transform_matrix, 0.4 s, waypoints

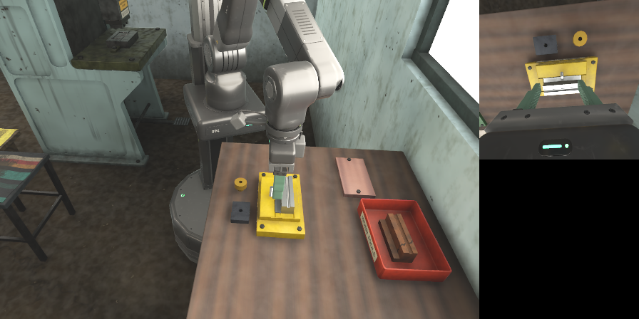R 600 -35 92, 0 0 -100, -92 38 0, 74. Camera 1046 -267 568, -73 24 -65, 31 95 0
matrix: -0.381 -0.924 -0.001 0.600 -0.924 0.381 0.001 -0.035 -0.001 0.001 -1.000 0.092; gripper: 0.074

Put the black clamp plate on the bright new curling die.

matrix: -0.381 -0.924 -0.001 0.595 -0.924 0.381 0.002 -0.108 -0.001 0.002 -1.000 0.079
